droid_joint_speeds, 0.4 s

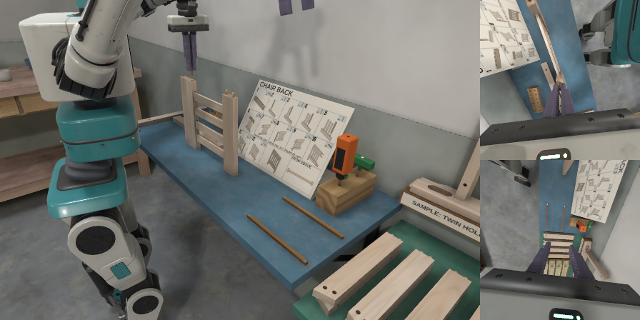R joints 152 41 -118 72 -64 114 -79, 447 -350 540, 17 -14 -98, 96 23 14, 48. L joints 116 46 -87 116 -64 101 -13, 360 176 327, 0 0 -100, -100 -8 0, 6. Torso joints 398. Base. Camera 97 -910 563, 34 81 -49, 92 -38 1

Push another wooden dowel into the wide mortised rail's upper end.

[0.00, 0.00, 0.00, 0.00, 0.00, 0.00, 0.00, 0.63, -0.05, 0.01, -0.02, 0.04, -0.05, -0.04, 0.01, 1.00, 0.000, 0.000, 0.000, 0.000]
